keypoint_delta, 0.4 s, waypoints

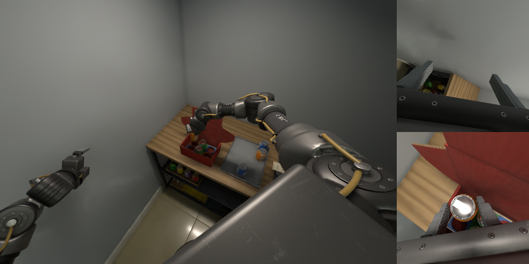R -29 642 632, -14 82 56, 97 0 25, 52. L -490 523 321, -30 55 78, 18 -77 61, 110. Base. Head -31 46. Camera 814, 0 72 69, 100 0 0

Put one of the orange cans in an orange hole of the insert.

R503519502505499502493499500 L501499500 B500500500 E501500
